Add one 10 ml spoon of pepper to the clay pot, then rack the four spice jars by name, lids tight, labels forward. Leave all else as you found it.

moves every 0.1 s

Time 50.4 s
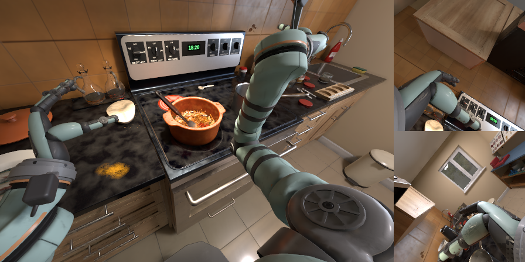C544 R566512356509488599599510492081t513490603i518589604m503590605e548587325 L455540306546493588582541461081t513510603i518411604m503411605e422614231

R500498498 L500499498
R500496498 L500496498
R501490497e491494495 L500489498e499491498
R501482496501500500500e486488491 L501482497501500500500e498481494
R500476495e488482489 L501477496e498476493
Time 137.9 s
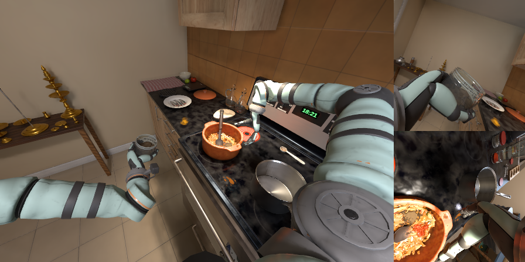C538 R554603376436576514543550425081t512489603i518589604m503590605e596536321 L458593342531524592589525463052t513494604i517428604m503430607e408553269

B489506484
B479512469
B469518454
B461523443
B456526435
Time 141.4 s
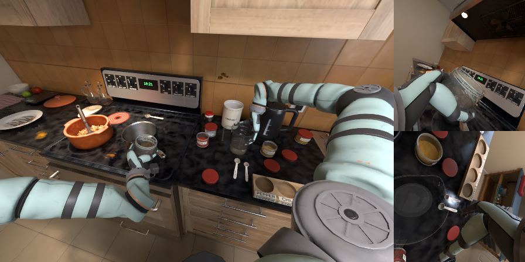C538 R553603376436576514543550425081t512489603i518589604m503590605e596536321 L458593342531524592589525463052t513494604i517428604m503430607e408553269

R473507497499504503500
R457512497498506505500
R445516496498508507500
R441518496499508507500
R441519494499506506500
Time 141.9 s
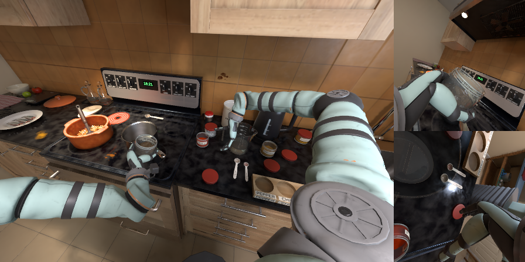C538 R526612375431569520528551419081t512489603i518589604m503590605e589542327 L458593342531524592589525463052t513494604i517428604m503430607e408553269

R443519489497500501500
R448519484496491496500
R463516480497482490500e457507519
R480512477498475484500e457498515
R493507478500472482500
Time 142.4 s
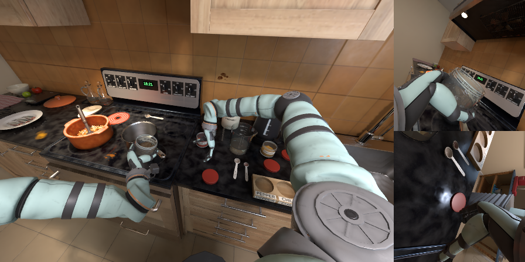C538 R507622365442581496559539429081t512489603i518589604m503590605e569547337 L458593342531524592589525463052t513494604i517428604m503430607e408553269

R501504478502472482500
R506502478505472482500
R509502478507472482500
R510502478509472483500
R510502477510471484500
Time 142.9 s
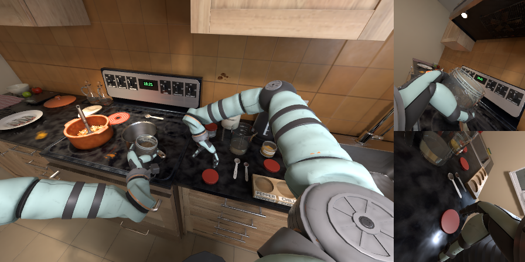C538 R512625353478596485595518475081t512489603i518589604m504590605e557541339 L458593342531524592589526463052t513494604i517428604m503430607e408553269

R510502476511471485500
R510502477513473487500
R508501481511479490500
R506500486508485493500
R503500492504492497500
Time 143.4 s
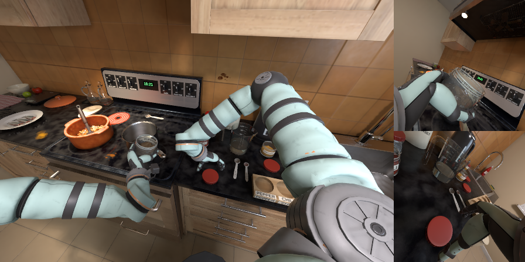C538 R517626344500600500598500517081t512489603i518589604m503590605e549535339 L459593342531523592589525463052t513494604i517428604m503430607e409553270

R500499497501497499500
hold
hold
R503511502 L500498498
R506524506
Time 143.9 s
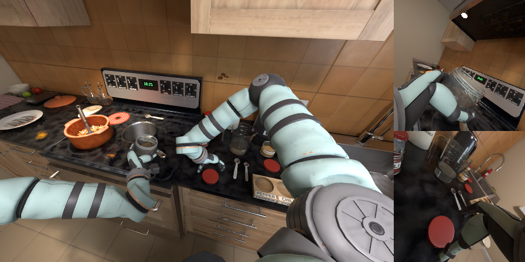C538 R518630345500600500598500519081t512489603i518589604m503590605e548536339 L459593342531524592589526463052t513494604i517428604m503430607e409553270

R505528505
R502526502
R500521499
R500514498
R500506498
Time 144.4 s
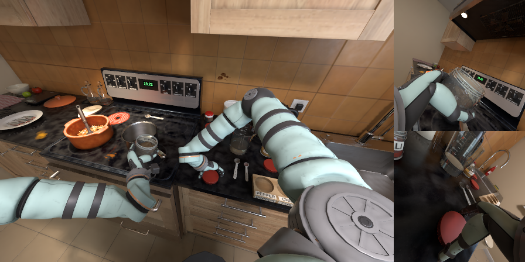C538 R519643346500600500598500519081t512489603i518589604m504590605e546546340 L459593342531524592589525463052t513494604i517428604m503430607e409553269

hold
hold
hold
Rt500502501i500497501m500497500
Rt500504501i500495501m500495500
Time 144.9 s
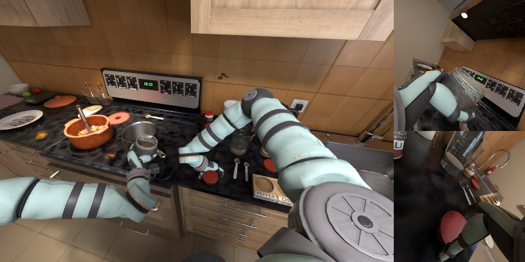C538 R519643347500600500598500519081t513490603i518588605m504589605e546546340 L459593342531524592589525463052t513494604i517428604m503430607e408553269

Rt500505501m500495500
Rt500505501i500494500m500494500
Ri500495500m500494500
Rt500501500i500497500m500494500
Rt500498500i500501500m500494500
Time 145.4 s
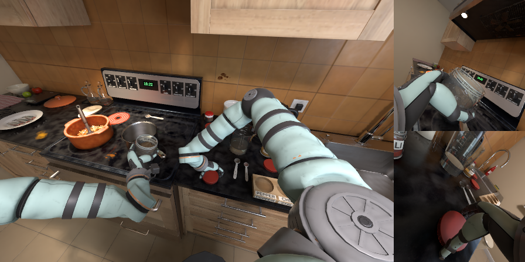C538 R519643347500600500598500519076t512493604i518582605m504581605e546546340 L459593342531524592589526463052t513494604i517428604m503430607e408553269

Rm500494500
Ri500499500m500499500
Rt500516503i500487501m500496500
Rt501534502i499477500m500491500
Rt502545498i499471498m500484499
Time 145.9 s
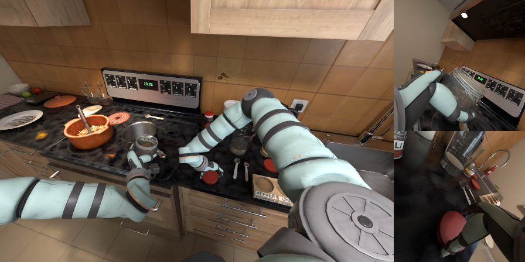C538 R519643347500600500598500519070t512497605i518579605m504579605e546546340 L459593342531524592589526463052t513494604i517428604m503430607e408553269

R500497499i499471498m500484499
R500490499t502543497i499469497m500482498
R499480499
R498469499501498500500
R495460500502495499500
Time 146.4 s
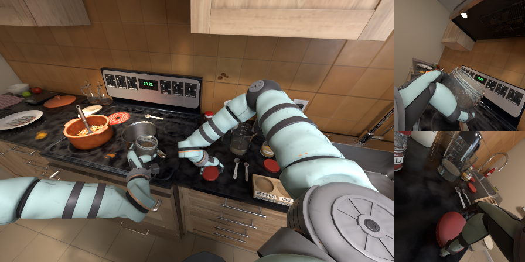C538 R519632347500600501598500521068t513497605i518578605m503578605e547540339 L459593342531524592589526463052t513494604i517428604m503430607e408553269

R488456504504488498500
R480457509507479497500
R475462512509474497500
R474465512510472497500
R474466511509471499500
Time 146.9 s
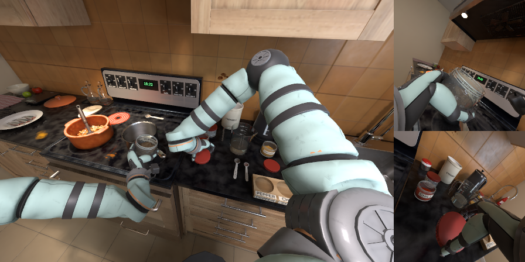C538 R507611354500599516579490560068t513497605i518578606m502578605e542522334 L459593342531523592589525463052t513494604i517428604m503430607e409553269

R474467510509471501500
R474466506508470502500
R474465502507470502500
R473465497505470503500
R472465493504470503500
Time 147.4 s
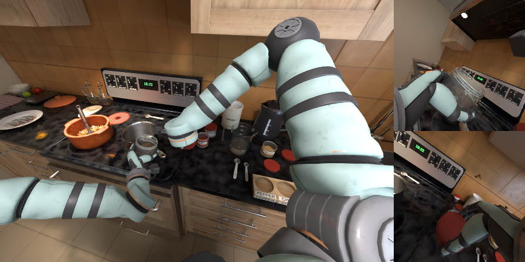C538 R491593356484596524534483592068t513497605i518578606m502578605e546509328 L459593342531523592589526463052t513494604i517428604m503430607e409553270

R472465488502470503500
R471465484500469503500
R471464480499469502500
R470464478498469501500
R469465476497469501500
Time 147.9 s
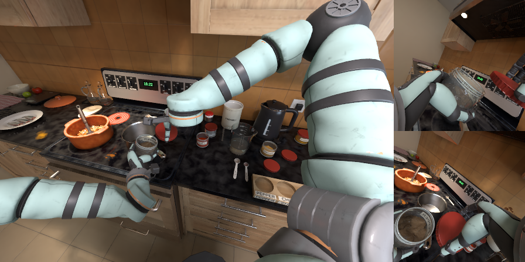C538 R474574346471595509477484596068t513497605i518578606m502577605e558503323 L458593342531524592589526463052t513494604i517428604m503430607e408553270

R469469477497471501500
R473487482498478501500
R478507488499486500500
R485515493499493500500
R492514497t500543497m502483498
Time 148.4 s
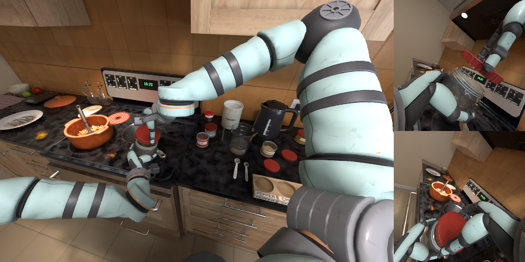C538 R463573339470595498449486585068t513497605i518578606m503577605e557504324 L459593342531524592589525463052t513494604i517428604m503430607e409553270

hold
R500501498
hold
hold
R497504499496499498500
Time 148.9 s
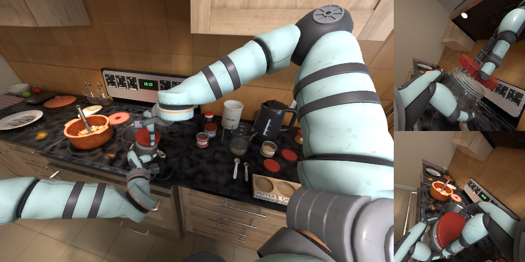C538 R462575338470595497449487585068t510497605i519577606m504578605e555506326 L458593342531524592589526463052t513494604i517428604m503430607e408553270

R495509499493498495500t504543497
R495510499495498496500
R496508499
R497506498
R498505497
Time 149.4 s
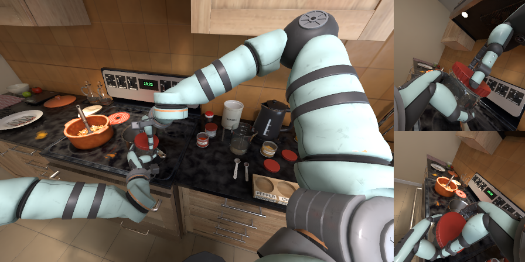C538 R460579338474596491447494585068t511496605i519577606m504577605e552507327 L458593342531524592590525463052t512494604i516428604m503430607e409553269

R499504497e494501501
R499503498499502500500e494500500
R499503498497510500500t505544497m501484498
R500504499493519499500
R500503499489531499500
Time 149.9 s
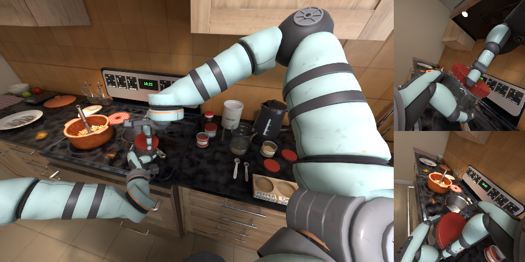C538 R460580339472595490466500594068t510496605i519576606m504577605e549506326 L458593342532524592589525463052t511494603i516428604m502430607e408553269

R501503499486541498500
R501503499485544498500t509544498i497472497
R501503498484546498500
R502504497484546499500t506542494i498475496m499487498 Lt508457488m501526492
R502504497485546499500
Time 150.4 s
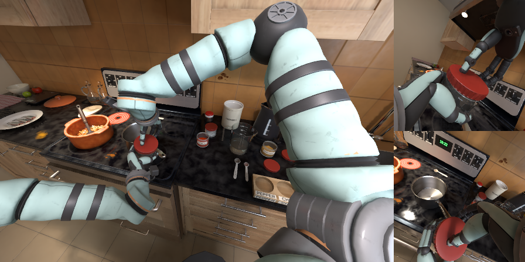C538 R461580340464592489545528585037t509517606i520565606m505569604e536505324 L459594341533523592589525462052t505493603i517428604m505429607e408553269

R503505496485546498500t506531489i498477494m499487498
R503505496485546497500t509538479i497466488m499474495
R503506495484547497500t510533482i496467488m499472495e479511501
R502505493485546498500t509527485
R501505491485546497500t511521489
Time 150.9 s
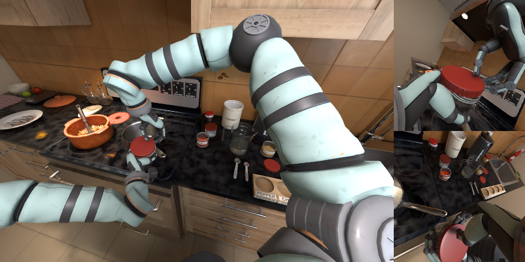C538 R462580340459591496590541513006t503537598i519550604m505561606e528509325 L458593340533521592589526462052t502493602i517429604m506429607e408554269

R501504491484546497500m499479493
R500504491484547498500t513515493i497481490
R498504490484546498500t514510497i498486492m497482494
R497504489484546498500t513510497i499493497m496478493
R496503489483546499500t512508499i500499502
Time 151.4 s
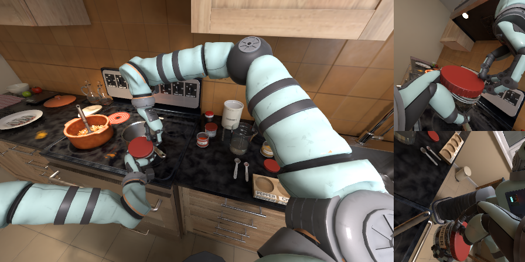C538 R463580340462592505566531432000t503545594i517532596m512560607e529517330 L457593339535521591589525461052t502493602i517429604m506429607e406553268

R495502489482547499500
R493502488482547500500t512507498i500497499m493477491
R491501488483546500500t512507499i499495498m493477491e519514509
R500497500504490500500i499495498 L502499498500500500500
R500498501510471501500t507504500i500494498m496484493
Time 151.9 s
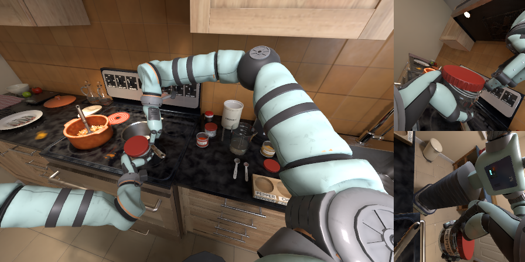C538 R464580339466594507539520410000t508551593i516530597m502548606e535521333 L455593339538517591588522459052t512493603i516427603m505429607e403552266

Rt508507497i499493497m501482492
Rt507509496i499492496m503483492
Rt506510494i499490494m502487493
Rt506511493m502487493
Rt503505499i500493495m501489495
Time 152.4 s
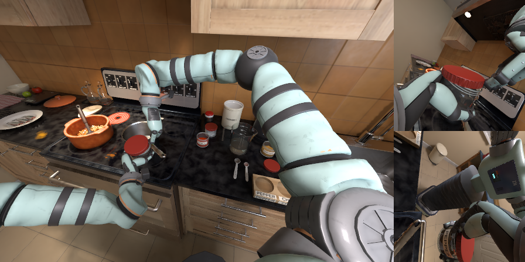C538 R465581339466594506539520410000t512552594i516530599m504542604e535521333 L455593339536519591589522461052t515493604i515427603m504429607e404553267

Rt502499503i501497497m500492496
Rt500493507i502502500m500494498
Rt500486509i503506501m500497499
Rt500482509i504508502m501499500
Rt498484507
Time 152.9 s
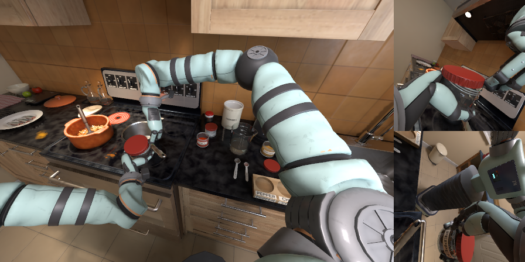C538 R465581340466594506539520410000t512547600i519536600m503541604e535521333 L455593339535519592589522461052t515493604i515427603m504429607e405553267

hold
hold
R500497499t497488505
R502495500
R504491500i502502501
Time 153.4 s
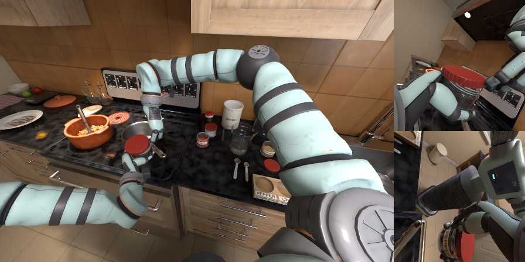C538 R465580340466594506539520410000t512547602i520537600m503542605e536521333 L456593339535519592589523461052t515493604i516427603m504430607e405553267

R506487500t496489504
R507483499i502503502 L501499498500500502500
R506479498t496490502m500501501
R503475496t496490502
R500471494i501502501
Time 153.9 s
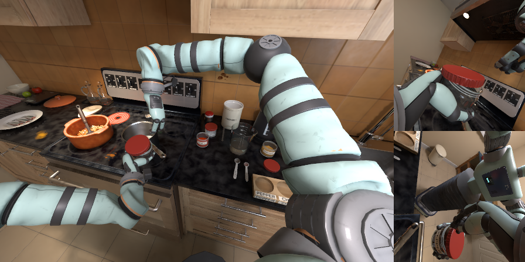C538 R468569340465594507538521410000t512544602i521539602m503540605e538516331 L456593339535520591589524461052t513493603i516428603m504429607e405553267

R499473493t496493501i501501500m500501499
R499477494m500501500
R500486496t496493502
hold
R500499498
